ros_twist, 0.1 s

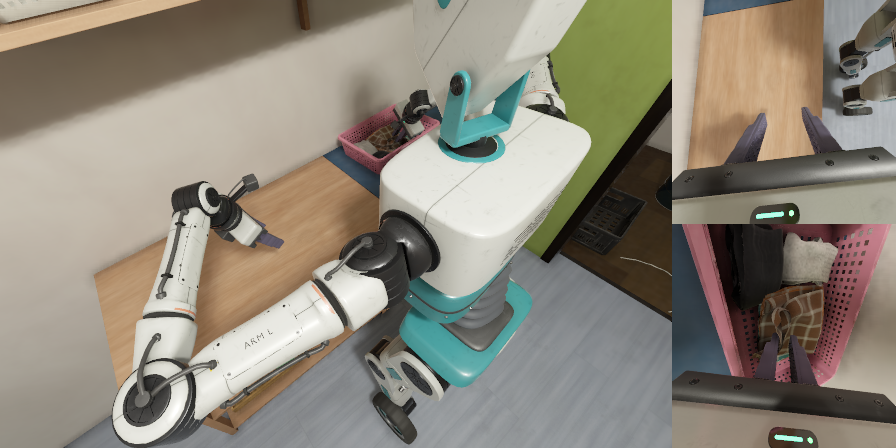R 568 -429 69, 52 -24 -82, 82 -14 56, 18. L 390 270 201, 18 -43 -89, -98 -10 -15, 61. Base. Camera -118 419 773, 54 -38 -75, -66 -75 -9

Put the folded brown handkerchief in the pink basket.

right_twist: {linear: {x: -0.045, y: 0.024, z: 0.067}, angular: {x: 0.00, y: 0.00, z: 0.00}}
right_gripper: {position: 0.018}
left_twist: {linear: {x: 0.000, y: 0.000, z: 0.000}, angular: {x: 0.00, y: 0.00, z: 0.00}}
left_gripper: {position: 0.061}
cmd_vel: {linear: {x: 0.000, y: 0.000}, angular: {z: 0.00}}
